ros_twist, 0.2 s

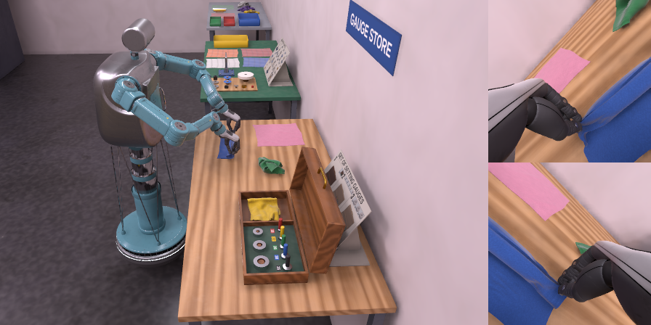R 524 -90 39, 0 0 -100, 100 2 0, 0, tips 14 37 125, 23 49 125, 8 52 126. L 521 143 39, 0 1 -100, -100 -1 0, 0, tips 16 -37 125, 23 -48 125, 5 -45 122. Base. Camera 635 -1941 1143, -2 84 -53, 100 3 0

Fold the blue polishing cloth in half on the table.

right_twist: {linear: {x: 0.062, y: 0.005, z: -0.049}, angular: {x: 0.00, y: 0.00, z: 0.00}}
right_gripper: {position: 0.000}
right_thumb: {thumb_x: 0.000, thumb_y: 0.000, thumb_z: 0.000}
right_index: {index_x: 0.000, index_y: 0.000, index_z: 0.000}
right_middle: {middle_x: 0.000, middle_y: 0.000, middle_z: 0.000}
left_twist: {linear: {x: 0.061, y: -0.002, z: -0.057}, angular: {x: 0.00, y: 0.00, z: 0.00}}
left_gripper: {position: 0.000}
left_thumb: {thumb_x: 0.000, thumb_y: 0.000, thumb_z: 0.000}
left_index: {index_x: 0.000, index_y: 0.000, index_z: 0.000}
left_middle: {middle_x: 0.000, middle_y: 0.000, middle_z: 0.000}
cmd_vel: {linear: {x: 0.000, y: 0.000}, angular: {z: 0.00}}
